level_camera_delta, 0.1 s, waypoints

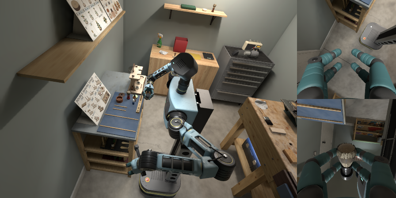R 91 963 1084, -15 29 -94, 98 13 -12, 30, tips 19 -23 130, 19 23 130, -19 19 130, -19 -19 130. L 18 812 361, -22 93 28, 92 9 39, 21, tips 19 18 131, 19 -19 131, -19 -19 131, -19 18 131. Base. Camera 1155, 7 67 74, 99 -11 0

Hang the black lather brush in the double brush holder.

R475491537488535515485t500520493i500465482m500470485r500528486 L500500500500500500501t500500500i500500500m500500500r500500500
